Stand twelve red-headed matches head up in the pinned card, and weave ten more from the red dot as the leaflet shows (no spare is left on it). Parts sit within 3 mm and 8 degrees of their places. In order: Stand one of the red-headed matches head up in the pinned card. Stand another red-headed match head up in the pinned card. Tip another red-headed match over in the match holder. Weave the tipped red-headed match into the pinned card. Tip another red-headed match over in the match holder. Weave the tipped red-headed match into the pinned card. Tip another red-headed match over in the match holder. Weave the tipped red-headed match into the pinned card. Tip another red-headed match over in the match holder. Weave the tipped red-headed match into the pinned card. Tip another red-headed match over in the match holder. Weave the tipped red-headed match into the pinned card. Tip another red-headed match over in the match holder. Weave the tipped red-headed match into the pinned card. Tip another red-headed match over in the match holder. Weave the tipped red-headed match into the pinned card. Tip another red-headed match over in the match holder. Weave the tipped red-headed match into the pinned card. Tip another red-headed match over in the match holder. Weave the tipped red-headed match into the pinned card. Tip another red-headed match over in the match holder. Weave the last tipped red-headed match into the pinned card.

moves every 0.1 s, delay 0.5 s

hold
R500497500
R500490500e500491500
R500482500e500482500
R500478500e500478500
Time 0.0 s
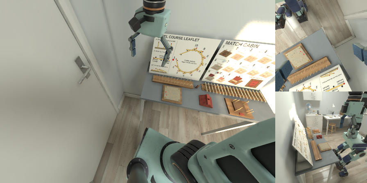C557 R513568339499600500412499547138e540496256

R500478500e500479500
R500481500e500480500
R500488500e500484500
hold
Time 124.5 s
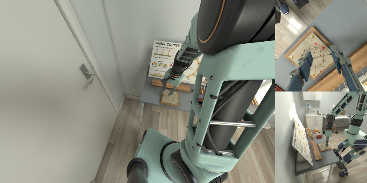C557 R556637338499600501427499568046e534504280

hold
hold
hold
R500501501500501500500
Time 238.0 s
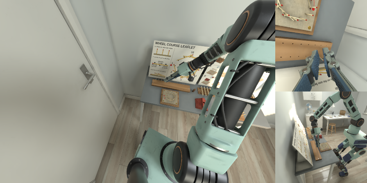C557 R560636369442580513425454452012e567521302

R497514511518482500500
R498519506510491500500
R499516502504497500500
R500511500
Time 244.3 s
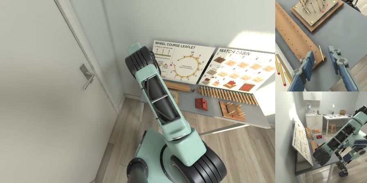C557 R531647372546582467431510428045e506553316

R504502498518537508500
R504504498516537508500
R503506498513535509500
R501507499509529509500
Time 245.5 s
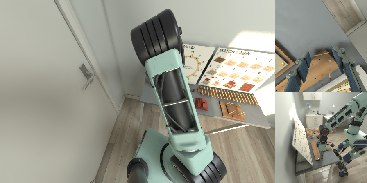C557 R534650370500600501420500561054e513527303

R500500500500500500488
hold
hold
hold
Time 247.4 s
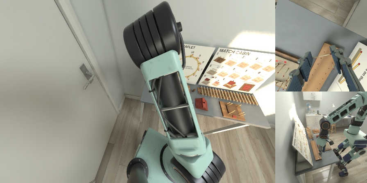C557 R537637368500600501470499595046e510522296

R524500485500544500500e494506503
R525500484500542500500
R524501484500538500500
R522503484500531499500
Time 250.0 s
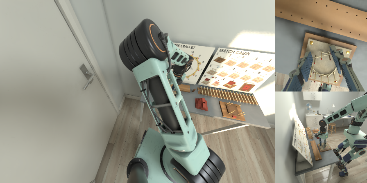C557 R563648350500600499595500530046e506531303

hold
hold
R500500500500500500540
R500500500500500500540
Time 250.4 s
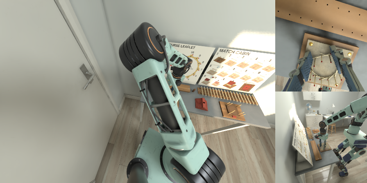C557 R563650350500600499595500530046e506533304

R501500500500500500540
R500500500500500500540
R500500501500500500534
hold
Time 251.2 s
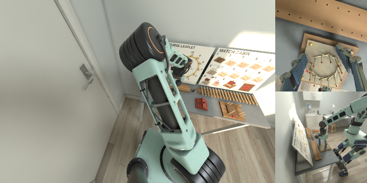C557 R563650350500600500595500530087e506533304

R500499499
R500494499
R500486500
R500475500
R500466500
R500458500
R500456499e498484481
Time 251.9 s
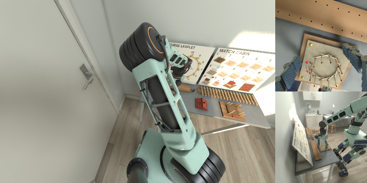C557 R563650350500600499595500530100e506532303

R500463499
R500473500
R500486500
R500496500
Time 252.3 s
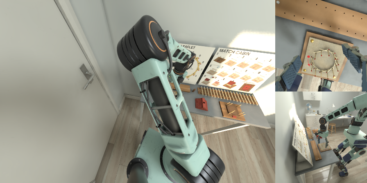C557 R563638351500600500595500530100e506525297

R500500501500501500500
hold
hold
hold
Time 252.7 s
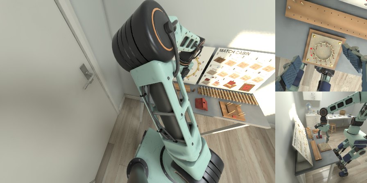C557 R563623350500600500595500530100e506521292

hold
hold
hold
hold
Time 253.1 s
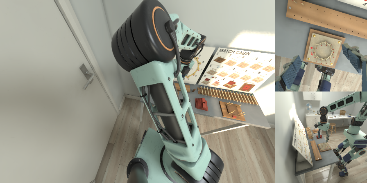C557 R563623350500600500596500529100e506521292

hold
hold
hold
hold
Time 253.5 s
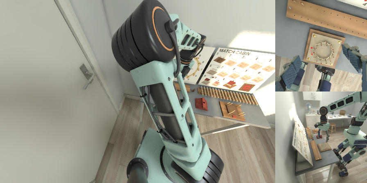C557 R563623350500600500596500529100e506521292

hold
hold
hold
hold
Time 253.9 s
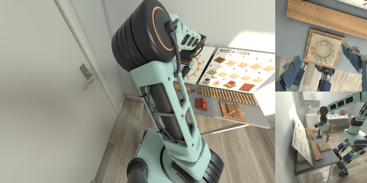C557 R563623350500600500596500529100e506521292

done
